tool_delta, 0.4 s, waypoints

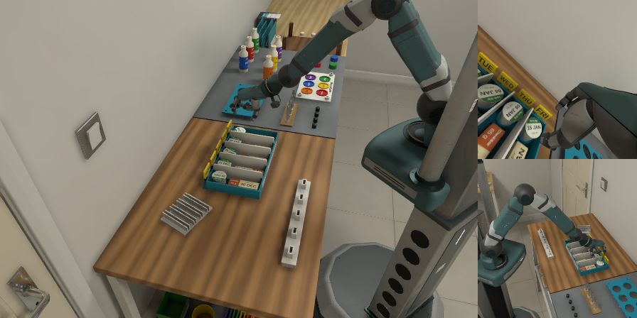R 9 746 1112, -18 98 13, -93 -21 31, 35, tips 15 12 124, 15 81 126, 6 43 74. Base. Camera 866, -1 65 76, 100 1 0

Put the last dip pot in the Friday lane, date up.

R478449429523503507499t500500500i500500500m500500500
